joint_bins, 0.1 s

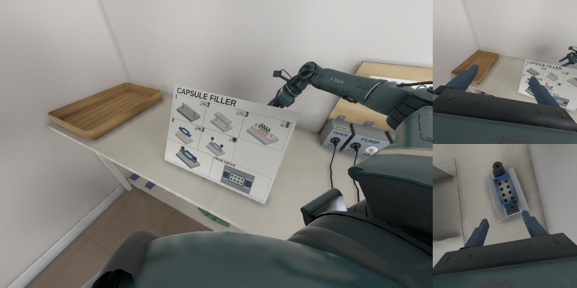R joints 93 76 -96 71 -64 64 -49, 529 -502 984, 42 33 -85, 62 -78 0, 72. L joints 98 54 -35 123 -97 86 23, 413 173 1360, 82 -46 -35, -56 -79 -26, 110. Torso joints 397. Base. Head -26 43. Camera 103 -36 1329, 65 -32 -69, -44 -90 0

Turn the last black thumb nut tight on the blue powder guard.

131 136 130 139 121 130 140 168 128 128 128 128 128 128 128 255 128 128 128 128 128 128
